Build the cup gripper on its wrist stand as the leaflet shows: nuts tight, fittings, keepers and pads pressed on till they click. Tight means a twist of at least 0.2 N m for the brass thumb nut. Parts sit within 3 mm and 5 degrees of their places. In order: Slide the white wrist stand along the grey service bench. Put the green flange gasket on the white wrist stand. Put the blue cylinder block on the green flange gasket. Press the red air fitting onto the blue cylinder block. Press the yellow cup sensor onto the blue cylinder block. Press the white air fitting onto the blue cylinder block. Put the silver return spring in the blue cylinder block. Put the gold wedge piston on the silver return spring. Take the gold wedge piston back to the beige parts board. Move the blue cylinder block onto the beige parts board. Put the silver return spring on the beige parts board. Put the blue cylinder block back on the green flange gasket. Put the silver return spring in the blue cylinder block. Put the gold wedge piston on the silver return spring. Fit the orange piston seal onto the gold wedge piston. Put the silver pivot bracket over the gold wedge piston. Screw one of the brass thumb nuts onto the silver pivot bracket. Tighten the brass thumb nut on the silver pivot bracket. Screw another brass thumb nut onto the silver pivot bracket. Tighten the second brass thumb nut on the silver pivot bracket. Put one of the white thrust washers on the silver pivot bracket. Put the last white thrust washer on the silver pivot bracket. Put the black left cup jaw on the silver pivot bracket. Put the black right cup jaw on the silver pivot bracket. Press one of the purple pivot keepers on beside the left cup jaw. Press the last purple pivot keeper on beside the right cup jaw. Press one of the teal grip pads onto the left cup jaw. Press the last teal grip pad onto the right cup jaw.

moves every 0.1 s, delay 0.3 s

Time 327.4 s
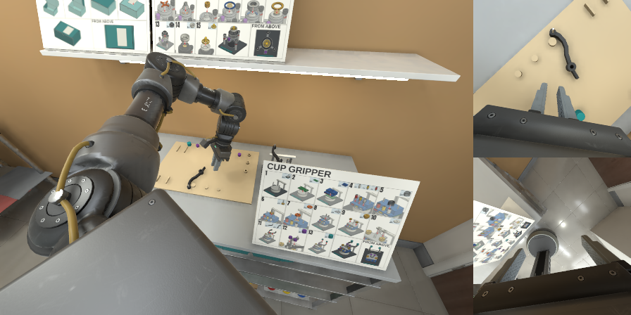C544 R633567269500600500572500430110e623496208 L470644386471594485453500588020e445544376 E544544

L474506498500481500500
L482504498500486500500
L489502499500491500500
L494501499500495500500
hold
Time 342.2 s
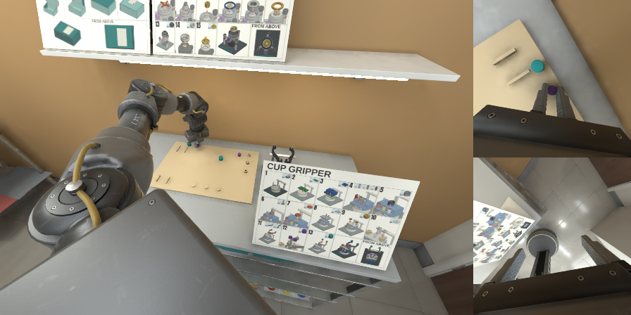C544 R633567269500600500572500430110e623496208 L446655439484596525584500555017e433558374 E544544

L531485467500508500500
L537486463500510500500
L540486461499511500500e499489499
L543486462499511500500e508487502
L544486463499510500500
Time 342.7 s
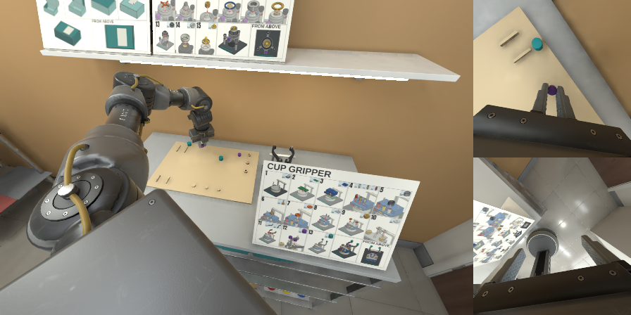C544 R633567269500600500572500430110e623496209 L456646428486595527588500547017e427552373 E544544

L544486464500510500500
L546487466499510500500
L547487469499510500500
L549486471499511500500
L550486473500511500500e540488505
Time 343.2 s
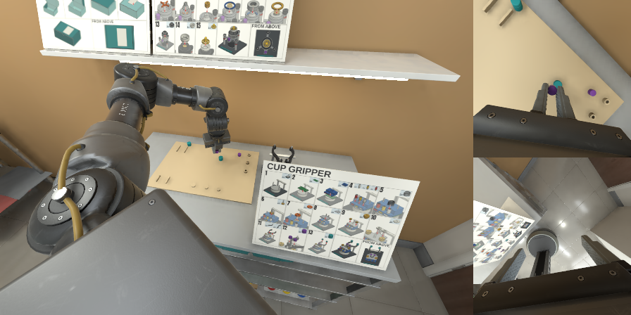C544 R633567269500600500572500430110e623496209 L480638407492595529596500528017e433547375 E544544

L551486474500511500500e545480503
L551486477500510500500e548478500
L553486480500510500500
L554486482499510500500
L554486485499510500500
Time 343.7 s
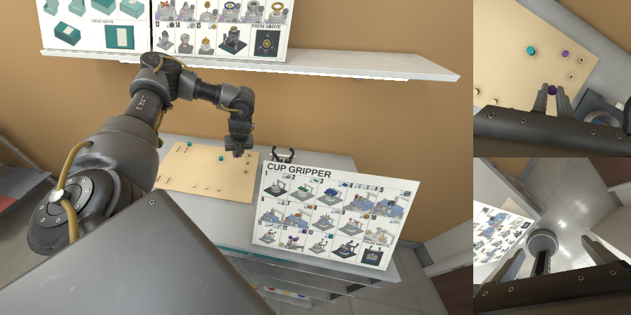C544 R633567269500600500572500430110e623496209 L505631394497595530600500509017e454539376 E544544

L554487488500511500500
L554488491500510499500
L550490494500509499500
L539494496500507500500
L527498498500506500500
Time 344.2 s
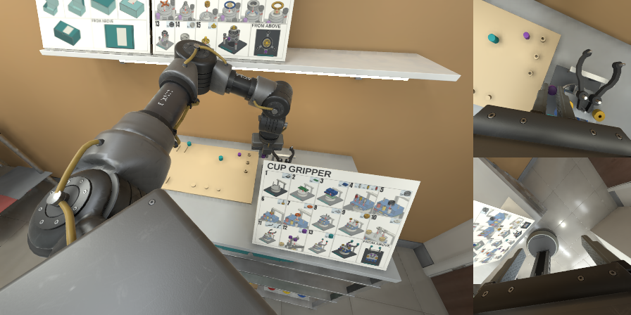C544 R633567269500600500572500430110e623496208 L530625387502596529600501493017e473535374 E544544

L514502500
L506505501
hold
hold
hold
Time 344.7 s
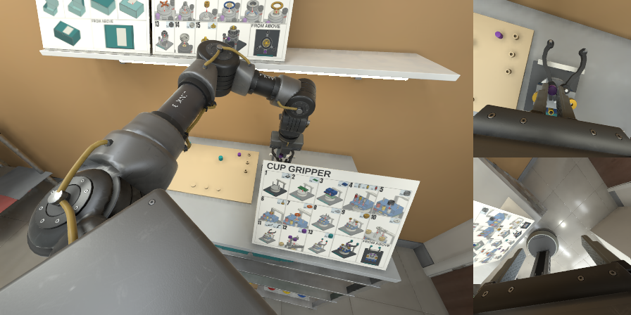C544 R633567269500600500572500430110e623496209 L545623385505596529599500483017e486535370 E544544

L500500499
hold
hold
L499500499
hold
hold
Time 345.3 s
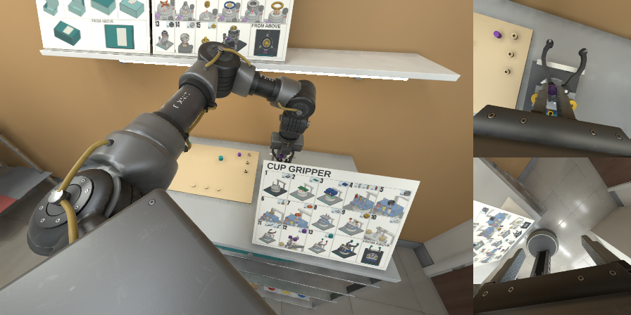C544 R633567269500600500572500430110e623496209 L546624385505596529599500483017e487535370 E544544

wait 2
L500500501
L500501501
L500503500
L500505500e503499499
L500506500e501501500
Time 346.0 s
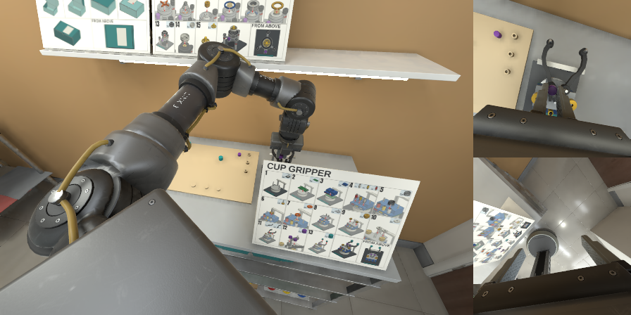C544 R633567269500600500572500430110e623496209 L546624385505596529599500483017e487536370 E544544

L500505500e501502500
L500505499
L500505500
L500505500
L500506500
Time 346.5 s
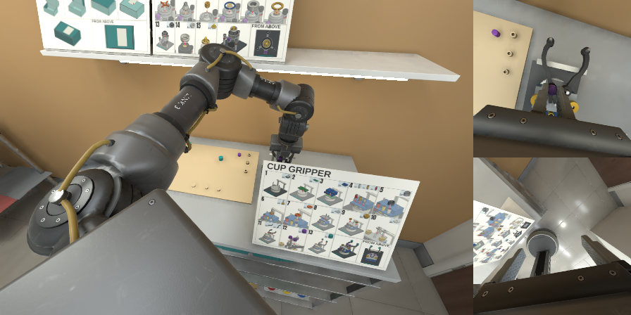C544 R633567269500600500572500430110e623496209 L546627385505596529599500483017e487536370 E544544

L500507500
hold
hold
hold
L500504499
L500502499
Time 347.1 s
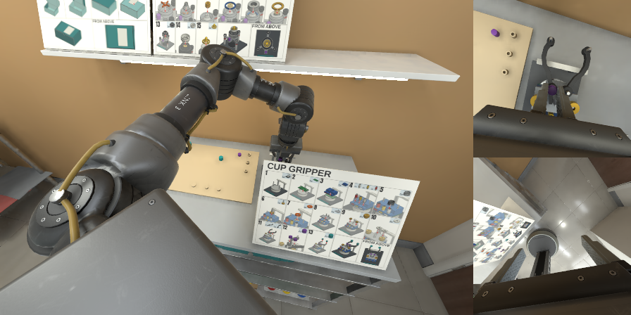C544 R633567269500600500572500430110e623496209 L546628386505595529599500483017e488537370 E544544

L500500499
L500499499
hold
hold
L500499499500500500515
L500499499500500500510
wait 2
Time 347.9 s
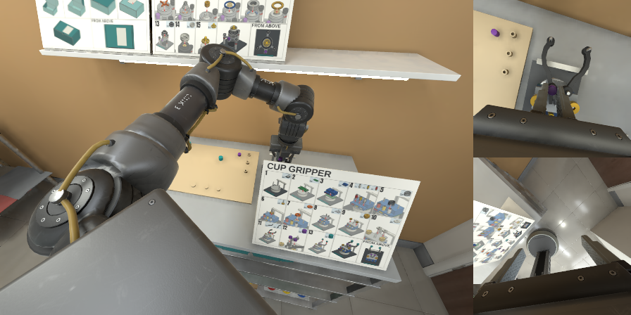C544 R633567269500600500572500430110e623496208 L546628385505596529599500483017e488537370 E544544

hold
hold
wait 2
L500500501
hold
hold
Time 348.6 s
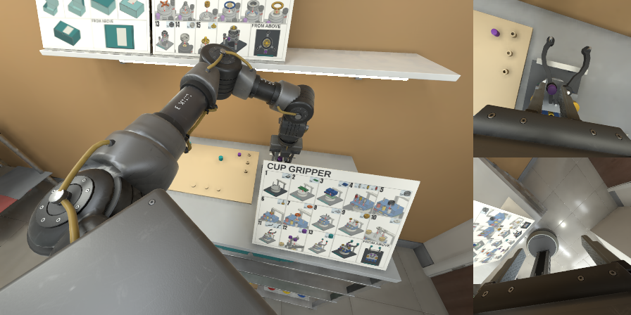C544 R633567269500600500572500430110e623496208 L546627385505596529599500483027e488537370 E544544

hold
L499491500
L497482500
L489481499
L479488499
L467499503500501500500
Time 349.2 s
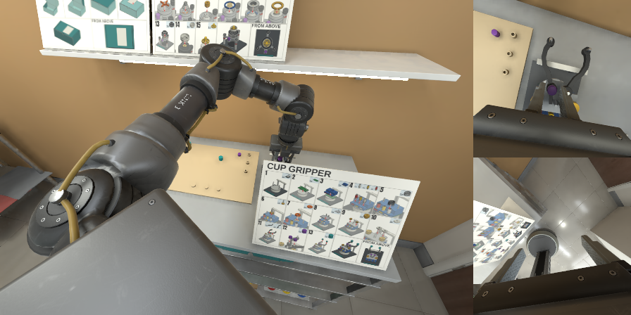C544 R633567269500600500572500430110e623496208 L545625385505596529599500483027e486535370 E544544

L458508508
L455518515
L457524521500501500500e459514509
L461527527e463516507
L466526531500501500503e468515504
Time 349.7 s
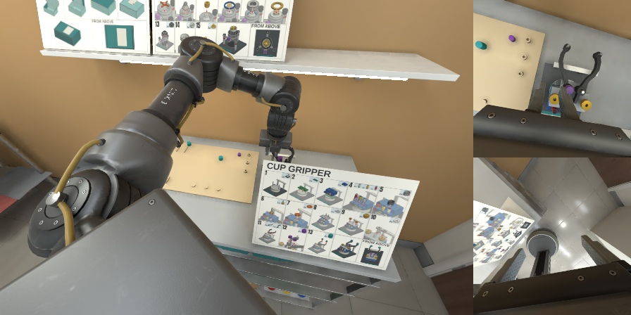C544 R633567269500600500572500430110e623496209 L533623387505595529598500482027e474534373 E544544

L469527535
L472526537
L476526539500501500500
L479525538
L484520532
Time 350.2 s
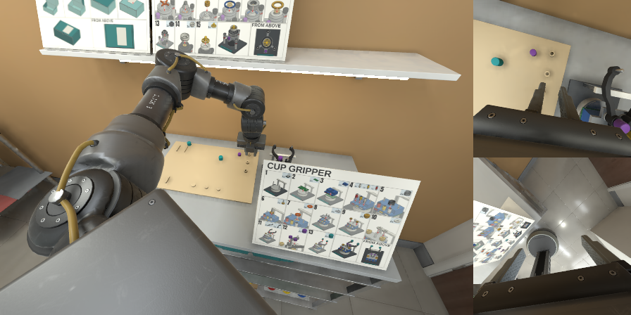C544 R633566269500600500572500430110e623496209 L513636403505596529598500481030e455543377 E544544

L489514524
L494508515
L497505508e496509501
L498502503
hold
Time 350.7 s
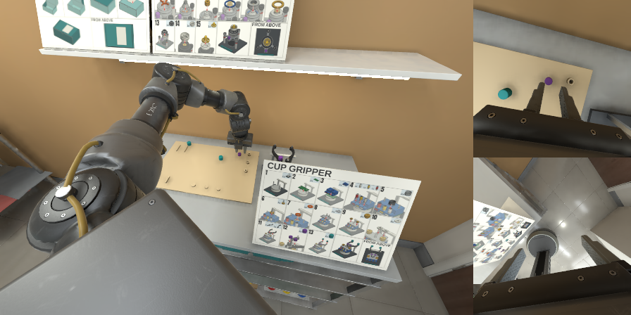C544 R633566269500600500572500430110e623496208 L505646418505596528598500480030e453549377 E544544

hold
hold
hold
hold
hold
L501500500
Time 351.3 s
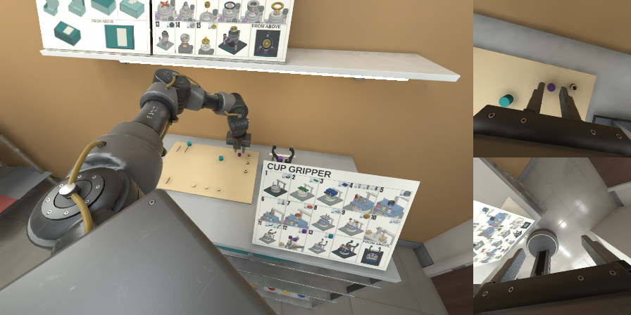C544 R633567269500600500572500430110e623496208 L504648420506596529598500480030e452552377 E544544

hold
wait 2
L499505499
L499510499
L499513500
L499513500
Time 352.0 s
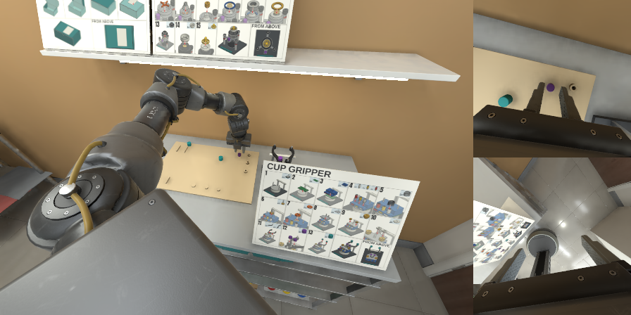C544 R633567269500600500572500430110e623496209 L504649420506596529598500480030e452552377 E544544

L499510500
L500506500
hold
L500501499
hold
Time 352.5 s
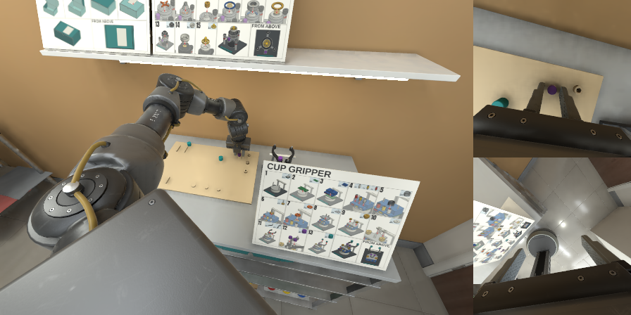C544 R633567269500600500572500430110e623496208 L504654420506596529598500480030e453555377 E544544

L500500500500500500470
hold
hold
hold
hold
hold
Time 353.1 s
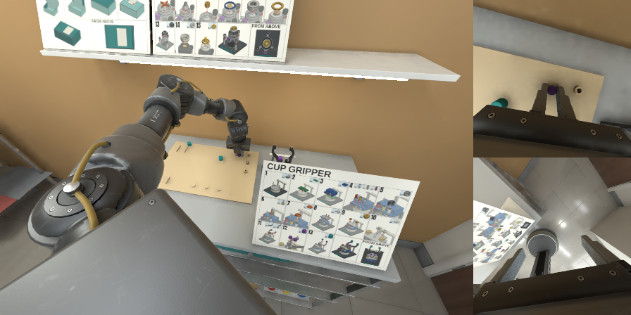C544 R633567269500600500572500430110e623496208 L504655420506596529598500480017e453556377 E544544

L501491497
L504482494500499500500
L509476484500494500500
L515475473500489500500
L521475465500485500500
L526474462500484500500e525483499
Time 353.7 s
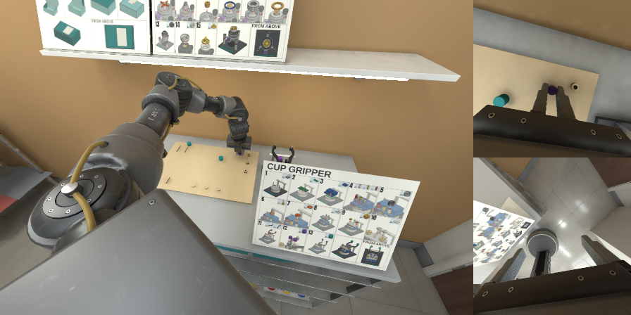C544 R633567269500600500572500430110e623496208 L505650419505596529598500481017e452554377 E544544

L529474461500483501500e536482498
L530473463500483501500e542476495
L532471466499483500500e547469491
L533469469499484500500e548466487
L534467473500484501500e548463483
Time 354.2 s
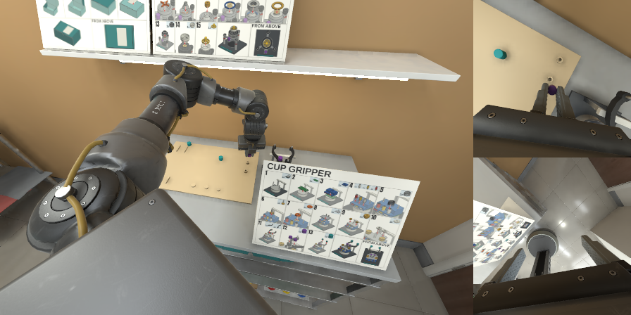C544 R633567269500600500572500430110e623496208 L518636399497595530599500511017e465544376 E544544

L534469477500485501500e547464479
L535478482500486500500e545476479
L537488486499486500500e545487478
L539499492499485500500e549498476
L541504497500485500500
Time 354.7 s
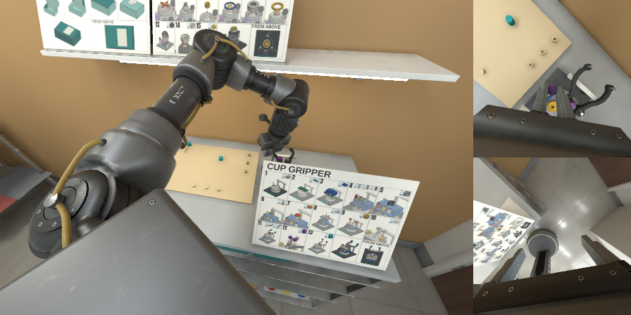C544 R633567269500600500572500430110e623496209 L533622387490595528594500535017e484530370 E544544

L534507499501488500500
L523507500501492500500
L511506501
L504506500500499499500
hold
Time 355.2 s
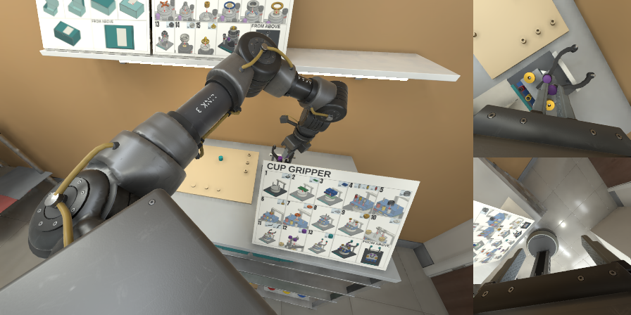C544 R633567269500600500572500430110e623496209 L551622384483595524583500556017e507530358 E544544

hold
hold
L500500500
hold
hold
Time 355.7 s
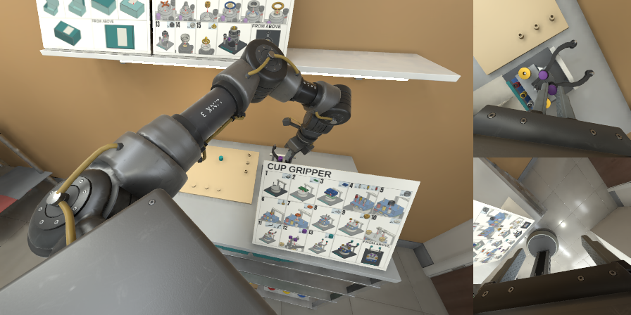C544 R633567269500600500572500430110e623496208 L553624384483596524582500558017e511532356 E544544

hold
L500502500
L500504500
L500505500
L500505500
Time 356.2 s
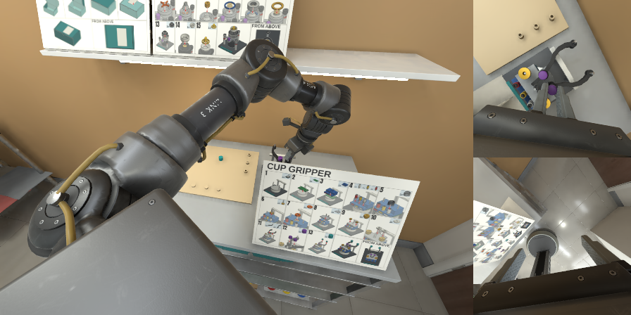C544 R633567269500600500572500430110e623496209 L553624384483596524582500558017e511533356 E544544

L500505500
L500505500
L500505500
L500505500
L500506500
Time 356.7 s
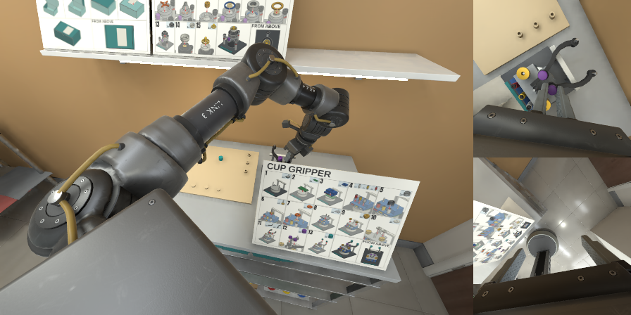C544 R633567269500600500572500430110e623496209 L553627384483596524582500558017e511534356 E544544

L500507500
hold
hold
L500505500
L500504500
L500502500
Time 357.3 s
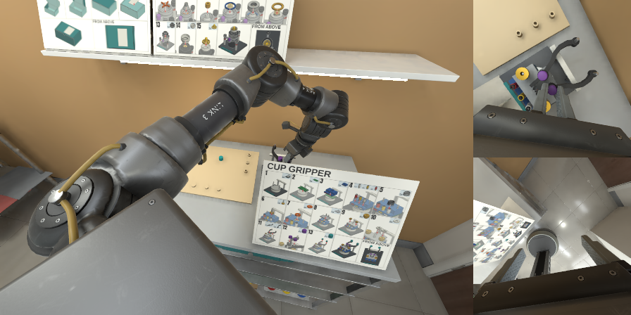C544 R633567269500600500572500430110e623496209 L553628384483595525582499558017e512535357 E544544

L500500500
L500499500
hold
hold
L500499500500500500514
L500499500500500500510
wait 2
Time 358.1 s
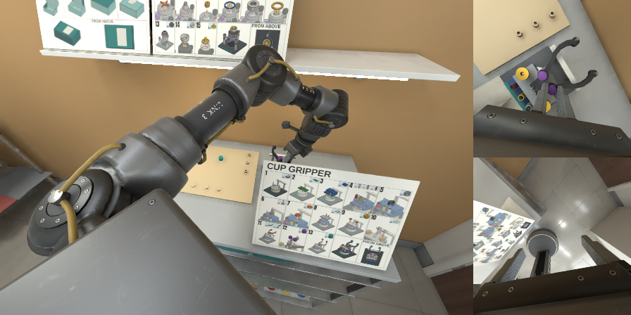C544 R633567269500600500572500430110e623496209 L553628384483596524582500558017e511535356 E544544

hold
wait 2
L499490500
L497482500
L488481501501501500500
L477487501
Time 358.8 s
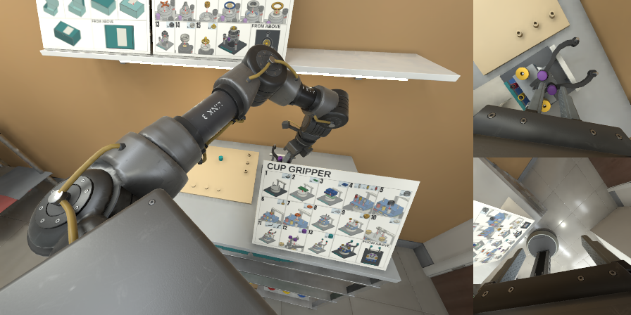C544 R633567269500600500572500430110e623496209 L553628384483596524582500558027e511535356 E544544

L463493504501502501500
L452498505502503502500e460487519
L446503507502503502500e456490519
L445507508502503502500e455495518
L445510511502503502500e455500517
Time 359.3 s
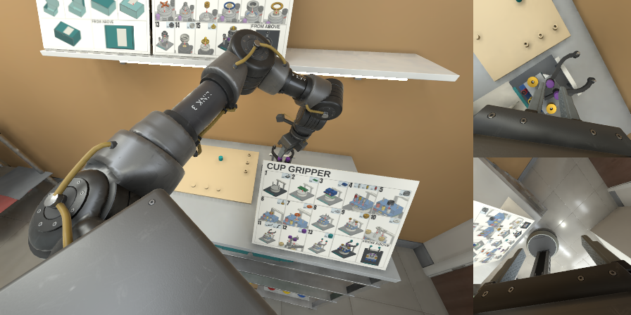C544 R633567269500600500572500430110e623496209 L542621385483595526583500556027e498527363 E544544

L446511513502504502507
L447512515502504502500
L447513517503503502500
L448513519503503502500
L449512521503503502500
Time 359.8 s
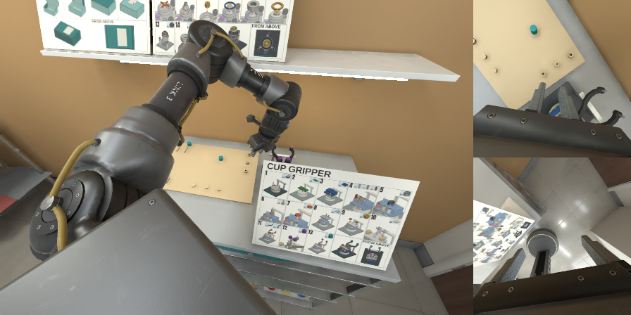C544 R633567269500600500572500430110e623496209 L517624390482593531586500551029e479526370 E544544

L450512522502503501500e451514505
L450512524502503501500e448518503
L451512526503504501500e447520500
L453512527503504501500e449522497
L453512529503503502500e449526494
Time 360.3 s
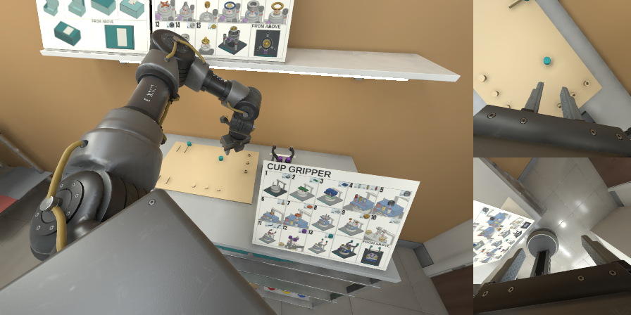C544 R633567269500600500572500430110e623496209 L488631401482591536589500545034e450533375 E544544

L453512530503503502500e453527492
L455512531503503501500e457525490
L456512533503503501500e462523489
L456512535504504501500
L458512535504504501500
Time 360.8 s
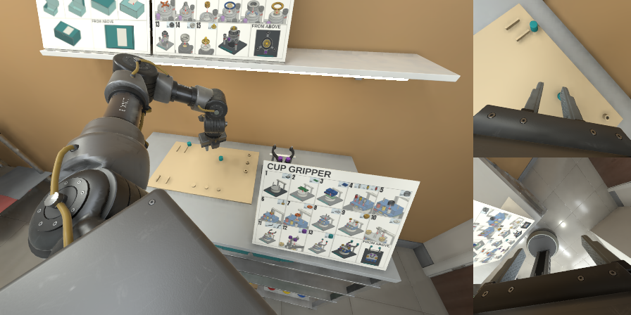C544 R633567269500600500572500430110e623496208 L464638416482589541592500540034e425546372 E544544

L460511536503504501500
L463511536503503501500
L470509530503503500500
L477507523503502500500
L487504515502502500500
